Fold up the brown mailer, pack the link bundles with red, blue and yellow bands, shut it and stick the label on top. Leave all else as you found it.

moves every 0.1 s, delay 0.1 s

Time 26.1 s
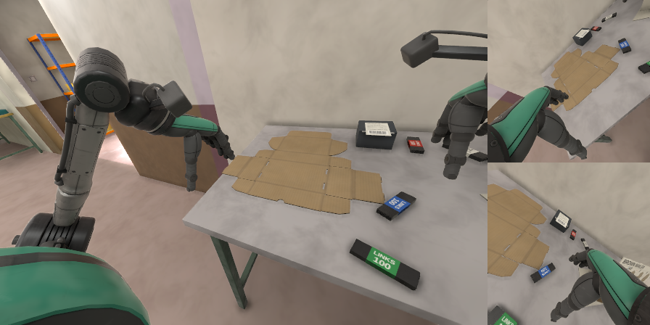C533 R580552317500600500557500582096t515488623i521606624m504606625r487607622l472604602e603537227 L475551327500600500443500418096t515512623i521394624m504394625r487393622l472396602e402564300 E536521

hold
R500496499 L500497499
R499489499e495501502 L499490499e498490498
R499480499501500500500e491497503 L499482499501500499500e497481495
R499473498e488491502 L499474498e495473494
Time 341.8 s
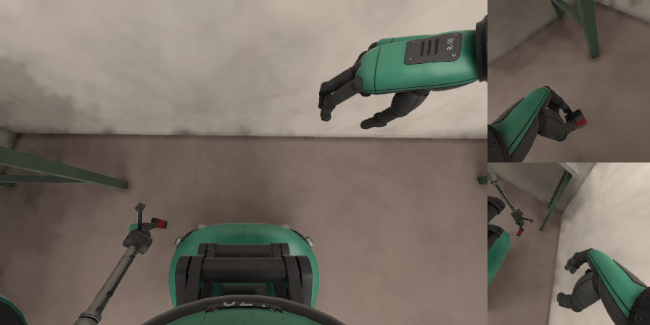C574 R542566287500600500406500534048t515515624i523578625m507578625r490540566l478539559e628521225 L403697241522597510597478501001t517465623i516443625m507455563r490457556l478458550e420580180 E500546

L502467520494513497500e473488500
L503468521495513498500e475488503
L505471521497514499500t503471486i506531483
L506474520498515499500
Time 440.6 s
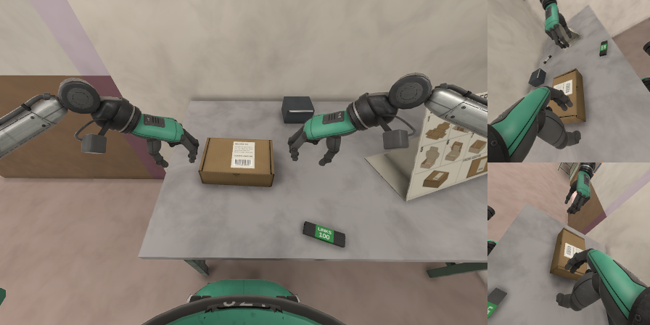C551 R542589323500600500406500533051t515514625i523579626m506580626r490540566l479539559e622546257 L457589323500600500406500465050t515486624i524421625m506421625r490460566l479461559e380556255 E500546

hold
hold
hold
hold
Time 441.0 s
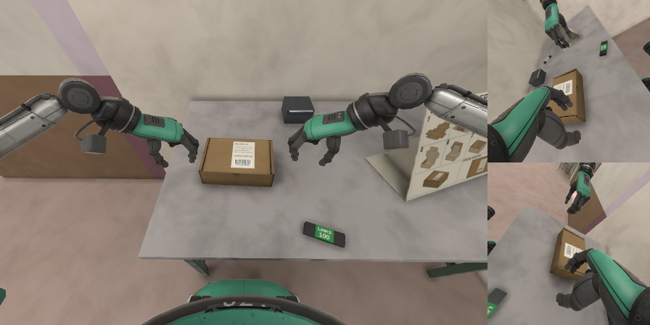C551 R542589323500600500406500533051t515514625i523579626m506580626r490540566l479539559e622546257 L457589323500600500406500465050t515486624i524421625m506421625r490460566l479461559e380556255 E500546

hold
hold
hold
hold
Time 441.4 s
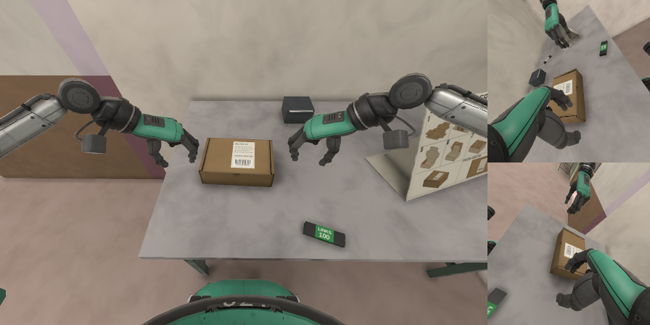C551 R542589323500600500406500533051t515514625i523579626m506580626r490540566l479539559e622546257 L457589323500600500406500465050t515486624i524421625m506421625r490460566l479461559e380556255 E500546

done
